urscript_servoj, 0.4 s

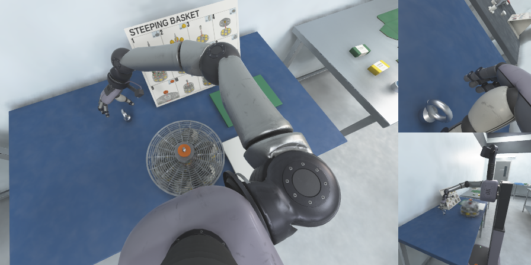R joints 88 11 72 64 -52 -49 -58, 526 113 92, 0 0 -100, -7 100 0, 81, tips 12 -9 103, 18 88 105, 3 89 105, -11 89 102. Torso joints 848. Base. Head -24 67. Camera 104 -24 646, 36 -16 -92, -41 -91 0
servoj([1.5340, 0.1915, 1.2642, 1.1114, -0.9001, -0.8475, -1.0157])
rq_move(0)
set_thumb([0.012, -0.009, 0.103])
set_index([0.018, 0.088, 0.105])
set_middle([0.003, 0.089, 0.105])
set_ring([-0.011, 0.089, 0.102])
set_torso([0.848])
set_base([0.000, 0.000, 0.0000])
set_head([-0.4178, 1.1706])

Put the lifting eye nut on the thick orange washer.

servoj([1.4037, 0.1161, 1.2767, 0.9313, -0.8794, -0.8924, -1.2289])
rq_move(89)
set_thumb([0.012, 0.007, 0.104])
set_index([0.018, 0.071, 0.105])
set_middle([0.003, 0.071, 0.105])
set_ring([-0.010, 0.072, 0.102])
